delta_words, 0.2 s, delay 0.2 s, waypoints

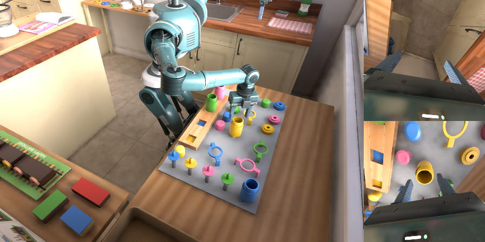R 257 660 755, 0 100 0, 99 0 13, 62. L 484 450 1458, 0 100 0, 32 0 95, 110. Base. Camera 791, 0 68 74, 100 0 0

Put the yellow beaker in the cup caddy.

R down 20 tipaway 0 L right 0 B500500500
